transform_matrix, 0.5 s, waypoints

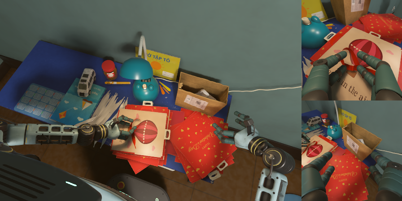R 479 -290 236, 55 60 -57, 74 -67 0, 84, tips 19 -50 131, 19 50 131, -19 50 131, -19 -50 131. L 391 96 71, 58 -58 -58, -71 -71 0, 21, tips 19 19 131, 19 -18 131, -19 -20 131, -19 20 131. Camera 141 -125 987, 40 17 -90, 34 -94 -3
right matrix: 0.386 0.739 0.551 0.479 0.425 -0.673 0.605 -0.290 0.818 0.001 -0.575 0.236; gripper: 0.084; thumb: 0.019 -0.050 0.131; index: 0.019 0.050 0.131; middle: -0.019 0.050 0.131; ring: -0.019 -0.050 0.131
left matrix: 0.407 -0.707 0.579 0.391 -0.407 -0.708 -0.578 0.096 0.818 0.000 -0.575 0.071; gripper: 0.021; thumb: 0.019 0.019 0.131; index: 0.019 -0.018 0.131; middle: -0.019 -0.020 0.131; ring: -0.019 0.020 0.131

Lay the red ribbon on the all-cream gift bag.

right matrix: 0.386 0.739 0.552 0.479 0.425 -0.673 0.605 -0.290 0.819 0.000 -0.574 0.236; thumb: 0.019 -0.051 0.131
left matrix: 0.416 -0.691 0.591 0.388 -0.398 -0.723 -0.565 0.117 0.817 0.000 -0.576 0.111; gripper: 0.040; thumb: 0.019 0.028 0.131; index: 0.019 -0.028 0.131; middle: -0.019 -0.028 0.131; ring: -0.019 0.028 0.131
